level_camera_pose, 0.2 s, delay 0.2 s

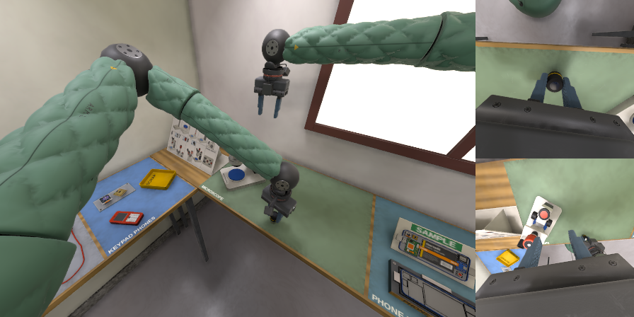R 117 233 595, -1 100 1, 87 1 -49, 53. L 138 541 347, 0 100 0, -67 0 74, 29. Base. Head 0 37. Camera 583, 0 61 79, 100 0 0
R529558399499600501587501451053 L535635337500600500433500574029 B500500500 E500500

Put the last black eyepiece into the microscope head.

L535634337500600500433500574024 E501500
